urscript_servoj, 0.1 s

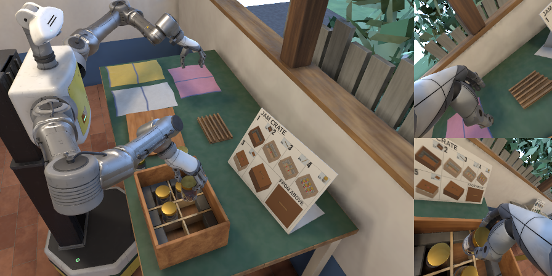R joints 90 93 -92 132 -120 72 -88, 488 -349 211, 0 0 -100, 90 -43 0, 49, tips 13 19 134, 25 83 135, 7 86 136, -11 79 131. L joints 66 79 -56 132 60 -80 76, 599 289 293, 0 0 -100, -100 -10 0, 69, tips 12 -8 134, 25 -94 136, 6 -94 135, -11 -94 131. Torso joints 684. Base. Camera 405 -1022 1046, 15 72 -68, 98 -19 2
servoj([1.5743, 1.6184, -1.6047, 2.2998, -2.0933, 1.2536, -1.5362]) # right
rq_move(133) # right
set_thumb([0.013, 0.019, 0.134]) # right
set_index([0.025, 0.083, 0.135]) # right
set_middle([0.007, 0.086, 0.136]) # right
set_ring([-0.011, 0.079, 0.131]) # right
servoj([1.1439, 1.3824, -0.9830, 2.3041, 1.0512, -1.4020, 1.3276]) # left
rq_move(84) # left
set_thumb([0.012, -0.008, 0.134]) # left
set_index([0.025, -0.094, 0.136]) # left
set_middle([0.006, -0.094, 0.135]) # left
set_ring([-0.011, -0.094, 0.131]) # left
set_torso([0.684])
set_base([0.000, 0.000, 0.0000])

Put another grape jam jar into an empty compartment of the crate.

servoj([1.5475, 1.5855, -1.6542, 2.3058, -2.1706, 1.2316, -1.4705]) # right
rq_move(170) # right
set_thumb([0.014, 0.047, 0.127]) # right
set_index([0.023, 0.066, 0.132]) # right
set_middle([0.006, 0.077, 0.133]) # right
set_ring([-0.010, 0.075, 0.130]) # right
servoj([1.1427, 1.3838, -0.9828, 2.3071, 1.0498, -1.4018, 1.3294]) # left
set_thumb([0.012, -0.007, 0.134]) # left
set_index([0.024, -0.094, 0.136]) # left
set_ring([-0.011, -0.095, 0.131]) # left
